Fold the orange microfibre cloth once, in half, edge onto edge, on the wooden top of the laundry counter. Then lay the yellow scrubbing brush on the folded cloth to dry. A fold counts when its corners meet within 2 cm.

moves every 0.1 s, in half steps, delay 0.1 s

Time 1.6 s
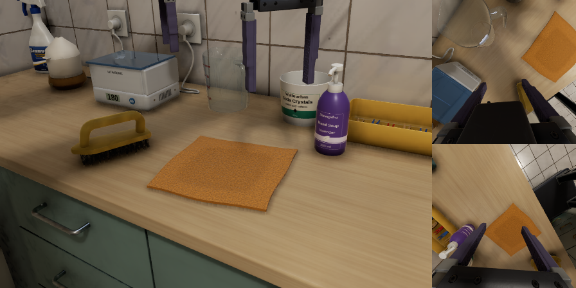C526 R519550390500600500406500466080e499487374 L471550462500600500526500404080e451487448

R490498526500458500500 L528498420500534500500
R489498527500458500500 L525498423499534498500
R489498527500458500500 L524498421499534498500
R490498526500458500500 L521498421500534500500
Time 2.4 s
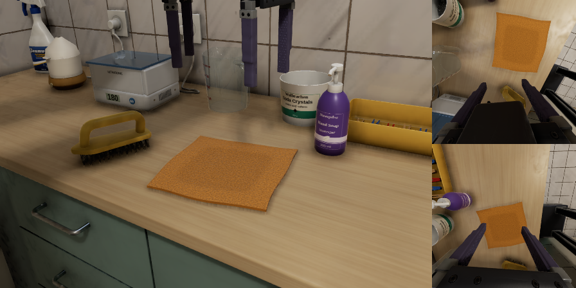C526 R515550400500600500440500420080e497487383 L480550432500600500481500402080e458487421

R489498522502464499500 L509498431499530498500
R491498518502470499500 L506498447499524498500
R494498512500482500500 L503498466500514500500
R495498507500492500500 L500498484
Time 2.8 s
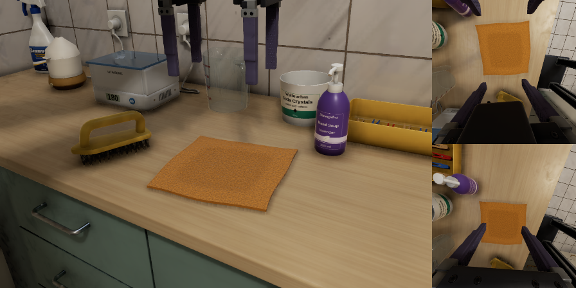C526 R514550404500600500460500408080e496487387 L482550419500600500462500407080e459487409

hold
hold
hold
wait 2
L498498501
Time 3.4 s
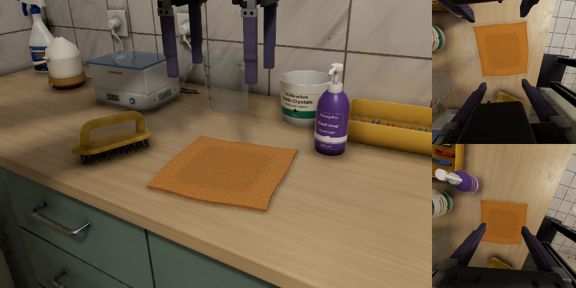C526 R514550405500600500461500408080e495487387 L482550418500600500462500408080e459487407

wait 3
R497502500 L497502500
R497510500e501512502 L497510500e498512501
R498524501e501526502 L497524500e500526503
R498538501e503538500 L498538501e500538503
R500550500e503548500 L500550500e501548502
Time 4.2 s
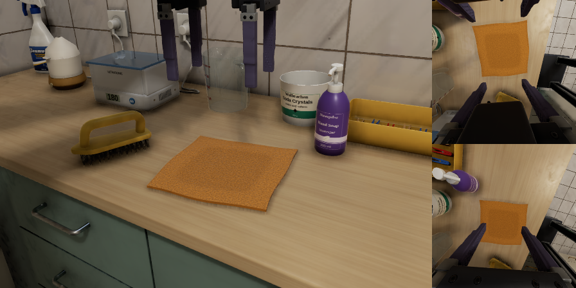C526 R513552405500600500461500408080e495489387 L482552418500600500462500408080e459489407

R499560498e502550499 L500560500e501550502
R499560498e503550500 L499560498e500550500
R497560500e501550502 L497560500e498550501
R498562501e501550502 L497562500e500550503
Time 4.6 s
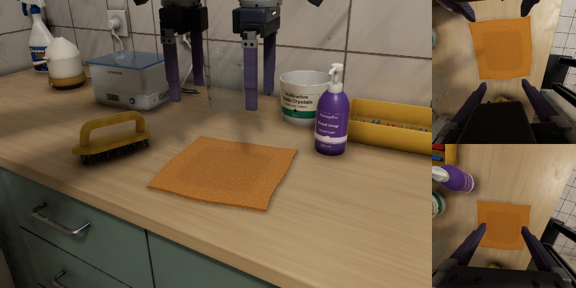C526 R513562405500600500461500408080e495499387 L482561418500600500462500408080e459499407

R498562501e501550502 L498562501e500550503
R498560501e501550502 L500560500e501550502
R498560501e501550502 L500560500e501550502
R499560498e503548500 L499560498e500548500
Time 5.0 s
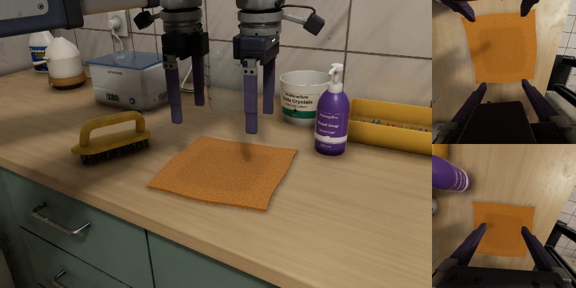C526 R513572405500600500461500408080e495509387 L482572418500600500462500408080e459509407

R499560498e503550500 L497560500e498550501
R499560498e503550500 L498560501e500550503
R498560501e501548502 L498560501e500548503
R498558501e501550502 L500558500e501550502
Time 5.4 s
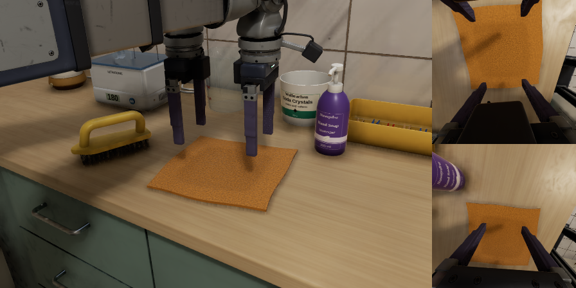C526 R513582405500600500461500408080e495519387 L482582418500600500462500408080e459519407

R498550501e501550502 L499550498e500550500
R498536501e503538500 L499536498e500538500
hold
hold
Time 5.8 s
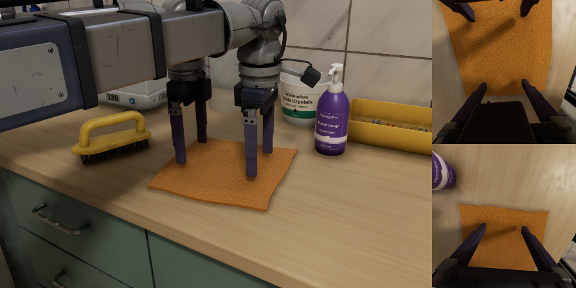C526 R513591405500600500461500408080e495528387 L482591418500600500462500408080e459528407

R499496498
L498498501
hold
hold
hold
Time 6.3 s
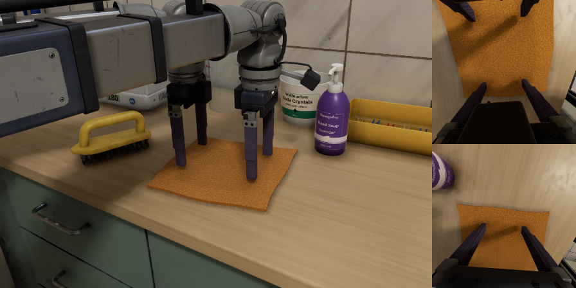C526 R513591405500600500461500408080e495529387 L482591418500600500462500408080e459529407

R498500501
L499502498
R498502501
R499504498 L500504500
R499506498 L498506501
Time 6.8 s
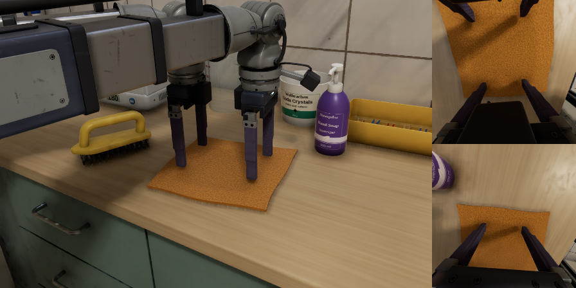C526 R513592405500600500461500408080e495529387 L482592418500600500462500408080e459529407

R499506498 L498506501
R498506501 L497506500
R498506501 L500506500
R498508501 L500508500
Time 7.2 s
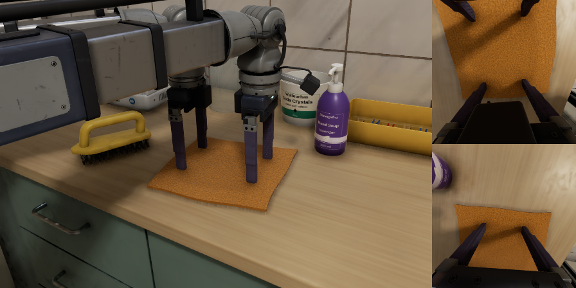C526 R513593405500600500461500408080e495530387 L482593418500600500462500408080e459530407

R500508500 L500508500
R499510498 L497510500
R499510498 L497510500
R497510500 L497510500
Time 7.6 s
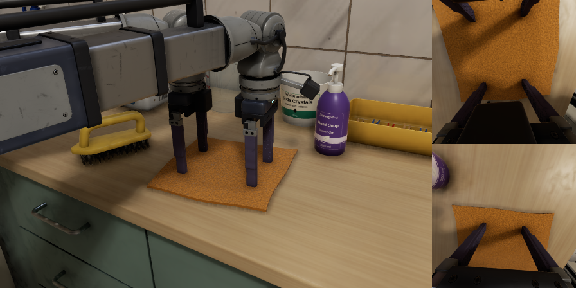C526 R513595405500600500461500408080e495532387 L482595418500600500462500408080e459532407

R500496500e500498500 L500498500e500498500
L500496500
R500498500
hold
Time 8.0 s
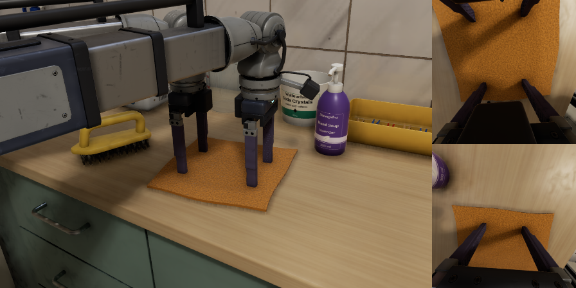C526 R513595405500600500461500408080e496533388 L482595418500600500462500408080e460533408

hold
R500498500500500500490 L498498501500500500490
R500498500500500500490 L498498501500500500490
R500498500500500500490 L498498501500500500490
hold
L500498500500500500490
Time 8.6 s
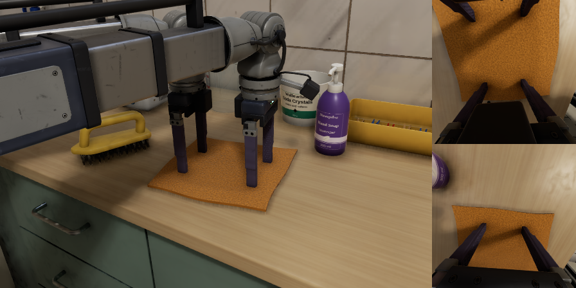C526 R513595405500600500461500408080e495533387 L482595418500600500462500408071e459533407

R498498501500500500490 L500498500500500500490
R498498501500500500490 L500498500500500500490
R498498501500500500490 L498498501500500500490
R500498500500500500490 L498498501500500500490
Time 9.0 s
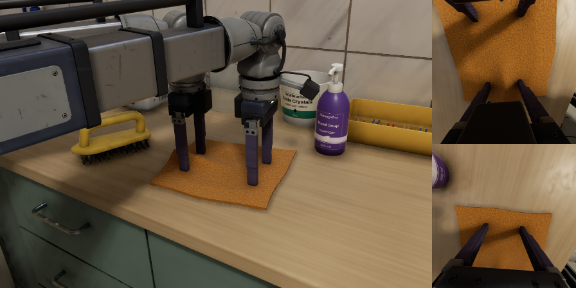C526 R513595405500600500461500408070e495533387 L482595418500600500462500408061e459533407

R500498500500500500490 L498498501500500500490
R500498500500500500490 L500498500500500500490
R500498500500500500490 L500498500500500500490
R500498500500500500490 L500498500500500500490
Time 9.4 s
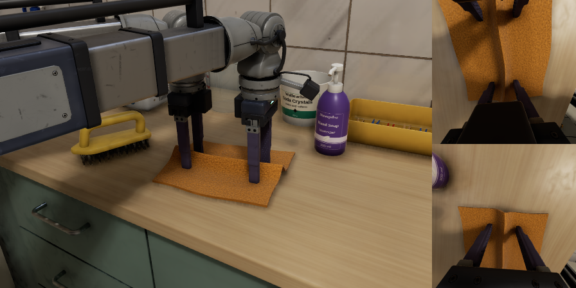C526 R513595405500600500461500408051e495533387 L482595418500600500462500408041e459533407

R500498500500500500490 L498498501500500500490
R500498503500500500490 L498498501500500500490
R500498503500500500490 L498498501500500500490
R498498501500500500490 L498498501500500500490
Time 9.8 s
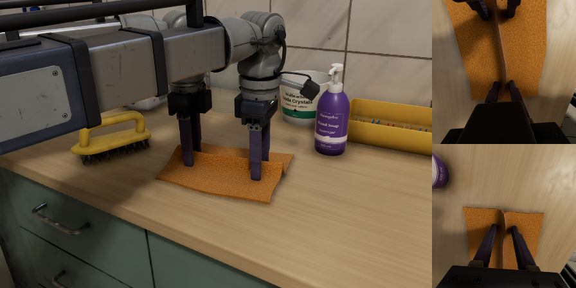C526 R513595405500600500461500408032e495533387 L482595418500600500462501408022e459533407

R500498500500500500490 L501498502500500500491
R500498500500500500490 L501498502500500500493
R501498502500500500491
R500498500500500500493
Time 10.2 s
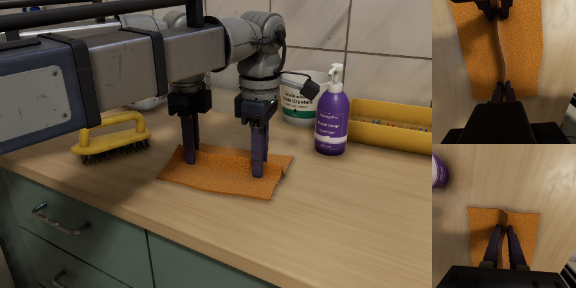C526 R513595405500600500461500408013e495533387 L482595418500600500462500408006e459533407

R500498500500500500495
hold
L500498503500500500490
hold
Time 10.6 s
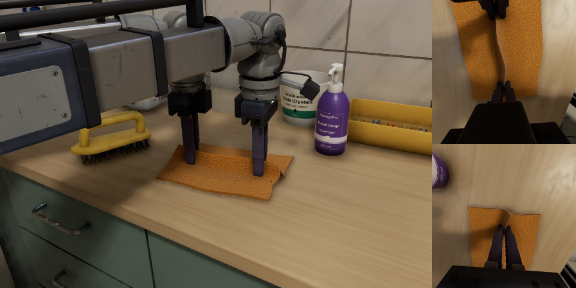C526 R513595405500600500461500408005e496533387 L482595418500600500462500408006e459533407

R500498500500500500490
hold
hold
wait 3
R500488500e497488500 L498488501e500488500
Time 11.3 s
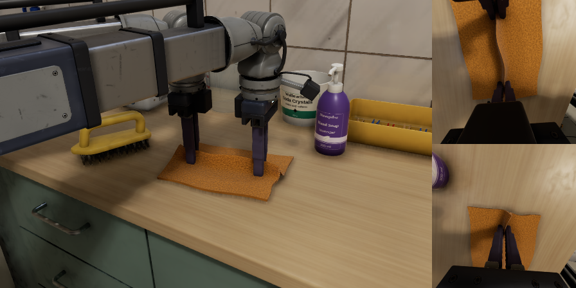C526 R513595405500600500461500408005e496533387 L482595418500600500462500408005e459533407

R500472500e497472500 L498472501e500472500
R500452500e498458501 L498452501e500458500
R498438501e498450501 L497438500e500450500
R498432501e498448501 L497432500e500448500
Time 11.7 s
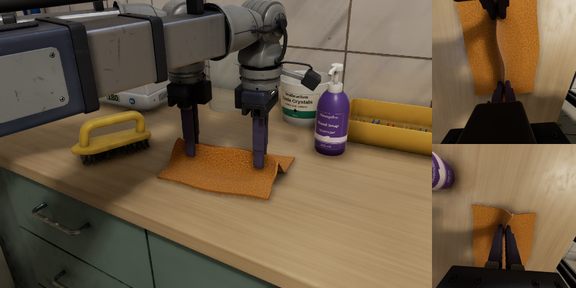C526 R513589405500600500461500408005e496526387 L482589418500600500462501408005e459526407

R500434500e497450500 L498434501e500450500
R500436500e499450498 L500436500e500450500
R500436500e499450498 L500436500e500450500
R500440500e497450500 L497440500e500450500
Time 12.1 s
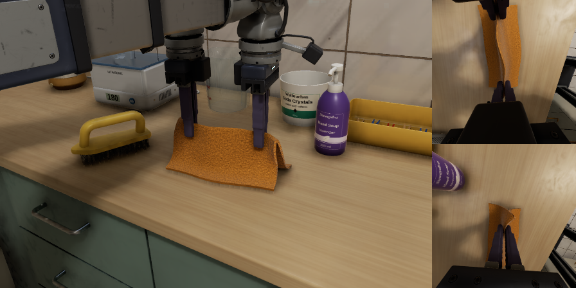C526 R513580405500600500461500408005e496518387 L482580418500600500462500408005e459518407

R499450498e497452500 L497450500e500452500
R499468498e497470500 L497468500e500470500
hold
hold
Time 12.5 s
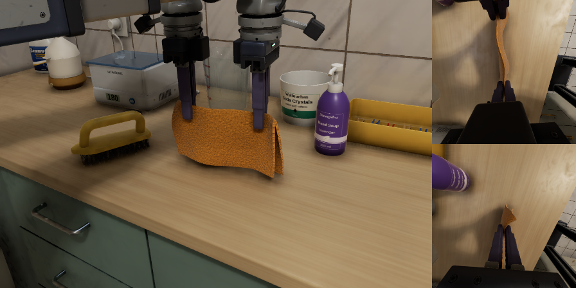C526 R513572405500600500461500408005e496509387 L482572418500600500462500408005e459509407

hold
hold
hold
hold
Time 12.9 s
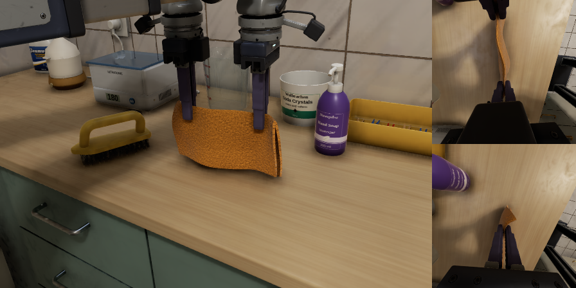C526 R513572405500600500461500408005e496509387 L482572418500600500462500408005e459509407

hold
hold
R497498497 L496498498
R485498479496502501500 L486498480497502503500
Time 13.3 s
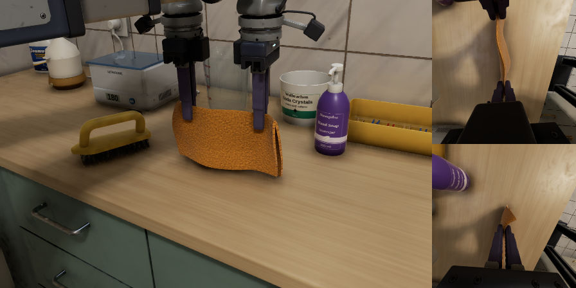C526 R513572405500600500461500408005e496509387 L482572418500600500462500408005e459509407

R472496456493504503500 L473498460491504505500
R453496430487508506500 L458496436485508507500
R444494412484508508500 L447494422484510508500
R439494406481510508500 L443494415482510510500
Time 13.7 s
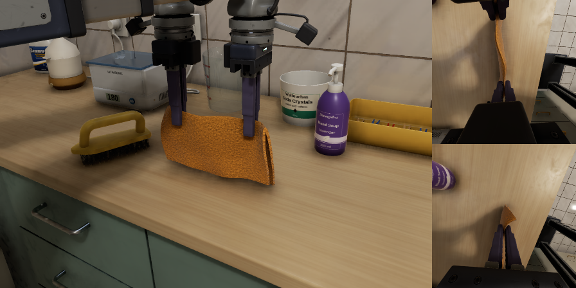C526 R506572393496600493458492410005e490509380 L475572407496600493458492410005e455509402

R439492403480510511500 L442492413480510511500
R439490403480510511500 L442490413480510511500
R439488403480510511500 L442490413480510511500
R437488404479510509500 L444488412480510511500
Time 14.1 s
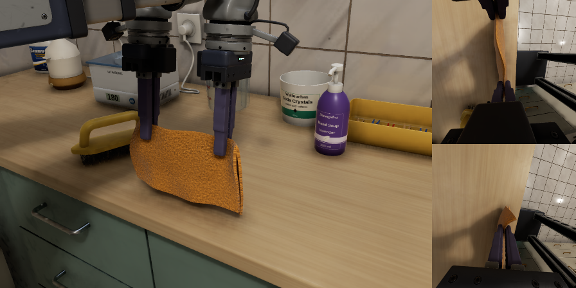C526 R496571376490598483453480414005e484509372 L466571393490598483454480414005e449509395

R440486407481508508500 L445486416480510511500
R450486422484508508500 L454486431484508508500
R463488442488506507500 L466488448487506506500
R480492470 L480492472
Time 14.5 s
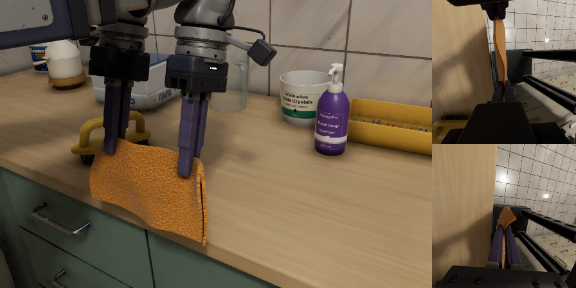C526 R485569360483595473450468419005e477509361 L456569377483595473450468419005e443509387

L492496491
hold
hold
hold
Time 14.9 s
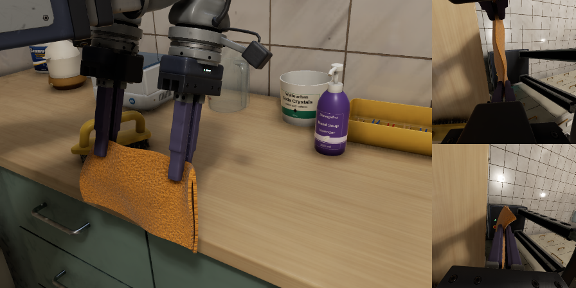C526 R483568357482594471450466420005e475509359 L455568375482594471450466420005e442509385

hold
hold
R498504501 L498504501
R498516501e498518501 L498516501e500518500
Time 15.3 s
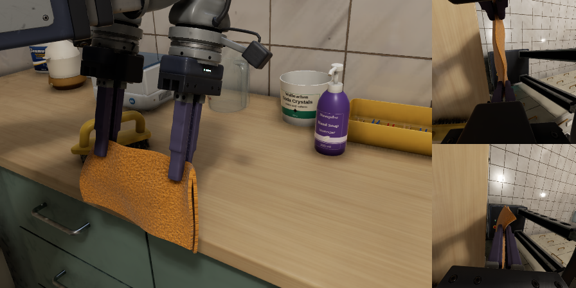C526 R483569357482594471450466420005e475509359 L455568375482594471450466420005e442509385

R499532498e500534500 L498534501e502534499
R500548500e499546498 L498550501e500546497
R500560500e496550495 L500560500e498550494
R500562500e496550495 L499562498e498550494
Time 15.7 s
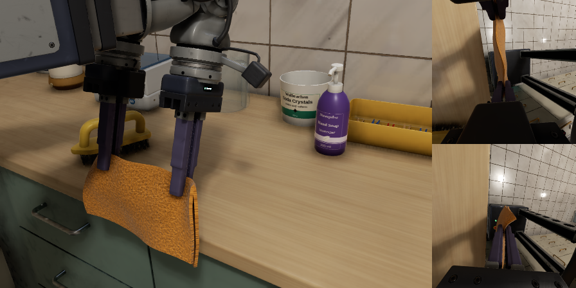C526 R483575357482594472450467420005e475515359 L455575375482594472450467420005e442515385

R500558500e497550497 L497558500e499550498
R498556501e500550500 L498558501e500550500
R498556501e498550501 L500558503e501550502
R500552500e500550503 L498552501e504550502
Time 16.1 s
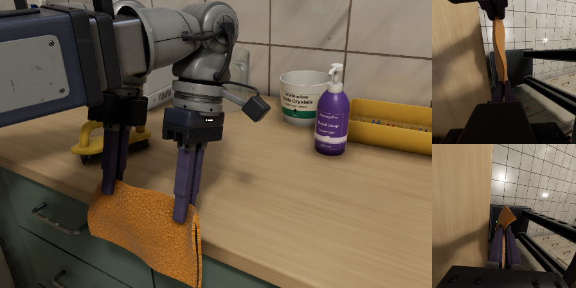C526 R483586357483595473450468420005e475525358 L455586375483595472450467420005e441525385

R500540500e505544506 L498540501e505544506
Re504526505 Le504526505
hold
L497496500
